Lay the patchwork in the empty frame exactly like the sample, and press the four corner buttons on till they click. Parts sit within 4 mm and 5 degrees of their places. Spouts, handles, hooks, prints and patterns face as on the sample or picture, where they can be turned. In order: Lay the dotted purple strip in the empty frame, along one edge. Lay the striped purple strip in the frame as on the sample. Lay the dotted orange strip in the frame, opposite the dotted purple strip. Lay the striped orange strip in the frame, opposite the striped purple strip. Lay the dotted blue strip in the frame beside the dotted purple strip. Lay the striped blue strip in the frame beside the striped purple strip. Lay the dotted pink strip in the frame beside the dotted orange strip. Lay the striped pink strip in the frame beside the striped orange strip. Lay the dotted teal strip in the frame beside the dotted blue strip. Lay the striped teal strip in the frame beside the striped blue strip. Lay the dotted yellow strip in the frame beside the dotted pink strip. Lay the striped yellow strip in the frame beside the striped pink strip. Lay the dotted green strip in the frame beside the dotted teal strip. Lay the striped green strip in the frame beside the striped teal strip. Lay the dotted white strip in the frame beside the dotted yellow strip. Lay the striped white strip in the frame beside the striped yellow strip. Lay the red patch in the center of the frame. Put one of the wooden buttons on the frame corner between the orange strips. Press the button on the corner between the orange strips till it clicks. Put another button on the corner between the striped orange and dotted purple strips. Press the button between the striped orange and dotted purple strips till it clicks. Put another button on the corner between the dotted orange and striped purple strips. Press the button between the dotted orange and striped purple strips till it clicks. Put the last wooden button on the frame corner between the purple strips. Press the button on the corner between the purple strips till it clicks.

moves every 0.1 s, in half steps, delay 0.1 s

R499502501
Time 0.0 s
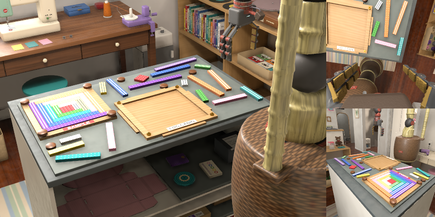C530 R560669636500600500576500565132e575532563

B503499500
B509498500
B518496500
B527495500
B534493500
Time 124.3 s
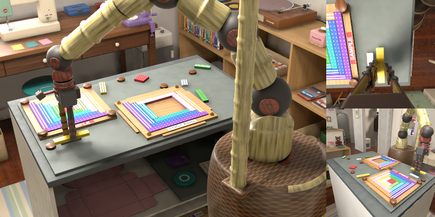C530 R412712581499600502547502412024e496587563

R582494579504500499500
R585500582507500499500
R586502584507500499500
R586502584507500499500
R585502585507500499500
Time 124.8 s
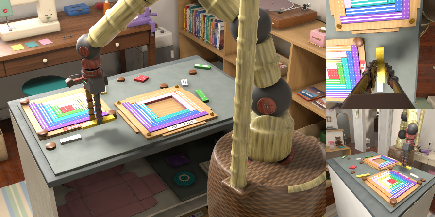C530 R433711601499600506548506412024e510579569

R586504584507500499500
R586504584507500499500
R586502584506500500500
R586502584506500500500
R585502585507500499500
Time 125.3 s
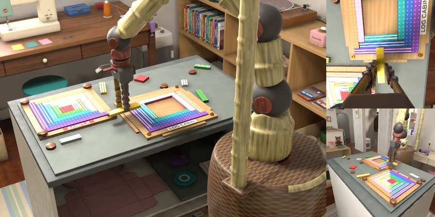C530 R456710622498599511548510413024e523574575

R585502585508500500500
R586504584507500499500
R582502579507500499500
R574506574507500499500
R558512561507500499500
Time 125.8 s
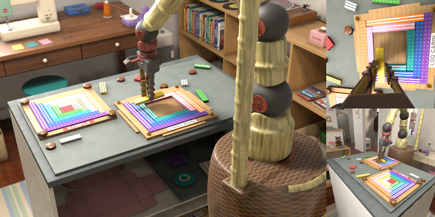C530 R478711643498599516548515414024e534572581

R543520545506500500500
R525526529506500500500
R512526516507498502500
R503518506
hold
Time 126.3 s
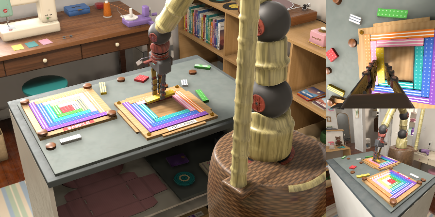C530 R486715651497598521548520415024e537573584

R497502503
hold
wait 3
R503510503504500501500
R504516501507500504500
R501518499
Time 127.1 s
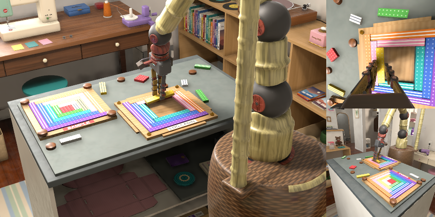C530 R486716651496597523548522415024e537573584

R496516499503500503500
R494518500497500506500
R500518503494500508500
R501516507496500510500
R501512510497500508500
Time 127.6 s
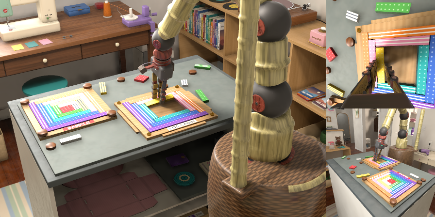C530 R486720651491597523547524415024e536574585

R500508508
hold
hold
R499506501500500500511
hold
hold
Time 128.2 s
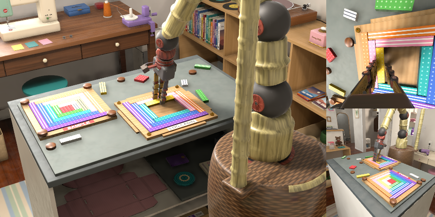C530 R486721652488597522546525415024e537574587

hold
hold
hold
R497490503
R494470506500498500500
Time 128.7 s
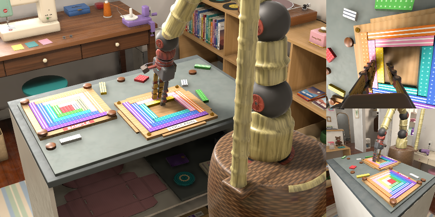C530 R486721652488597522546525415035e537574587

R486456511499490499500
R473458518496480499500
R454470527494472497500
R441488534494466494500
R431500541494462494500
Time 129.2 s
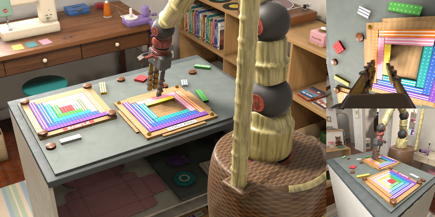C530 R481711655486597518557523421035e538572586

R426506544494460494500
R424504545494460494500
R424504545494460494500
R424502545494458494500
R424502545497460494500
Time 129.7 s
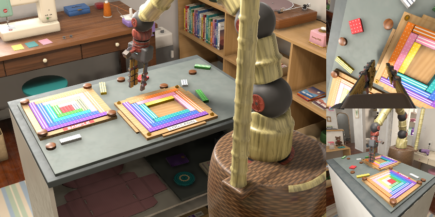C530 R460711667488599507584514448035e523584601

R424504545497460494500
R424504545497460494500
R426504547497460494500
R426504547500460494500
R426506544500460494500
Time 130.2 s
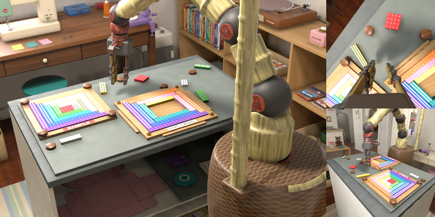C530 R442711677493600501597507478035e511596609

R431512541502460493500
R443520536502464493500
R456528529500468494500
R470532521501476496500
R484532512501486499500
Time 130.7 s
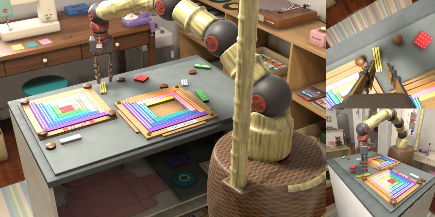C530 R426714686499600499599501512035e498617618

R491522505
hold
hold
hold
hold
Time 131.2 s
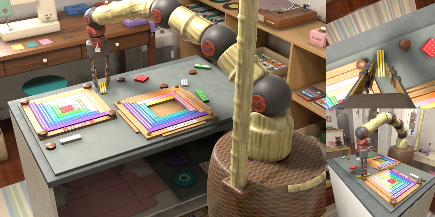C530 R423718688500600499598500518035e496623619

hold
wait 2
R503512503500498500500
R503522503
R503526503
R501520501
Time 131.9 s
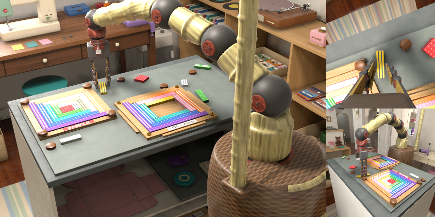C530 R424721688500600499598500519035e496624619

hold
hold
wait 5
R500504500
hold
hold
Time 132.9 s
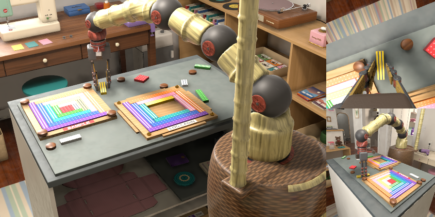C530 R424722688500600500598500519035e496624619

R501502501
hold
R501502501500500500484
hold
hold
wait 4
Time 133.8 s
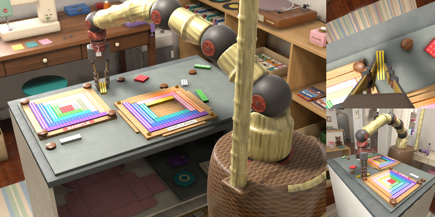C530 R424722687500600500598500519024e496624619

hold
R501502501500500500493
R501502501500500500504
R503490500
R507470499
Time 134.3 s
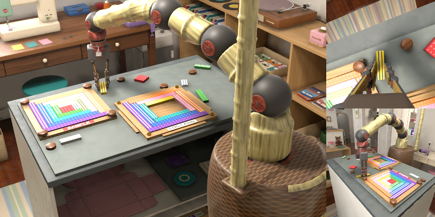C530 R424722687500600500598500519024e496624619

R519454490499498499500
R537454481499496496500
R557464470499492496500
R574474462497490494500
R584484455499490493500
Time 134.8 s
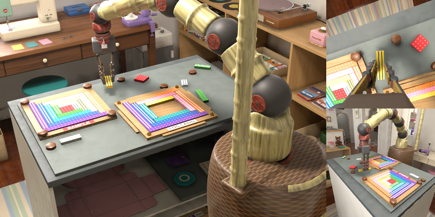C530 R433712683502600500597498523024e500612616

R591496451497490491500
R594502448497490491500
R596504450497490491500
R596502450497490491500
R596502450497490491500
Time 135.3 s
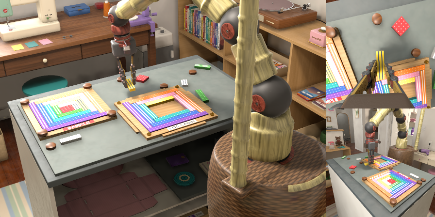C530 R457711669508600499595493532024e513593606

R596502450499490493500
R596502450500490492500
R596502450499490490500
R593504449497490491500
R590504452497490491500
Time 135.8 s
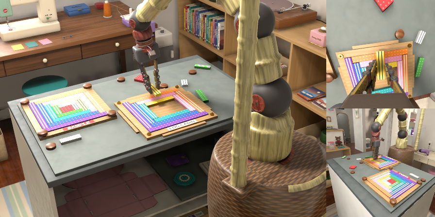C530 R482710655514599500591487540024e526580596

R586502456499490490500
R573508463500490492500
R557518470499492493500
R537524481500494494500
R520526492502496493500
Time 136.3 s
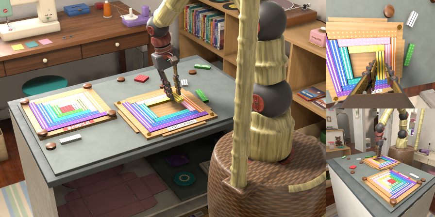C530 R501712645520598501586482548024e535573588

R507522499
R501514501500500497500
hold
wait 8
R497504503
hold
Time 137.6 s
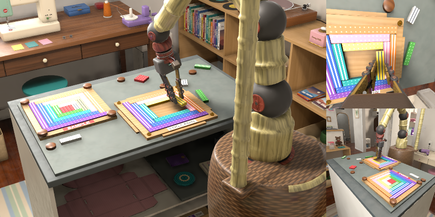C530 R502715644522597502585479549024e535574589

hold
hold
R500506500508500503500
R499508499518500507500
R500510497524500508500
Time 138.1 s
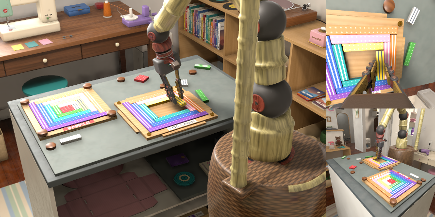C530 R502716644522598504585479548024e535574588

R499510499521500507500
R499512499513500504500
R500512497
R500516500496500499500
R499518504490500496500
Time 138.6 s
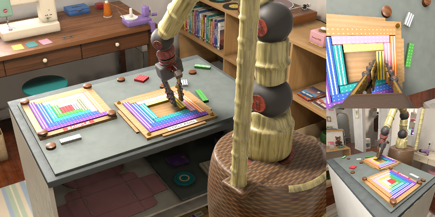C530 R502718643517597518586477545024e537573582

R500518508489500494500
R503512509490500496500
R503508506494500497500
R501504504
hold
